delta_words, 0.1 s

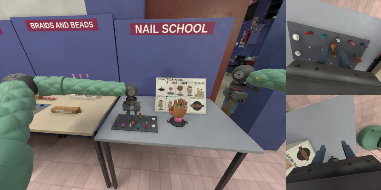R 513 340 520, 0 100 0, -11 0 -99, 53. L -72 450 564, 0 100 0, -100 0 10, 34. Camera 521, 0 44 90, 100 0 0

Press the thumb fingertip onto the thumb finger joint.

R right 0 L down 24 tipaway 0
